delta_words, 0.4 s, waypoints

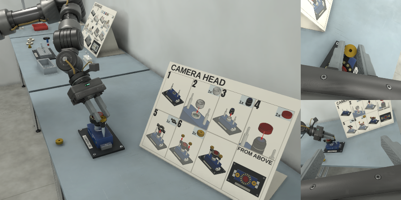R -317 241 427, 70 30 65, 67 6 -74, 110. L -155 473 816, 53 67 -52, -70 1 -71, 24. Camera 1414, 0 45 89, 100 0 0

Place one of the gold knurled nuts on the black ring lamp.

R right 0 tipaway 0 L down 2 tipaway 0 close 24
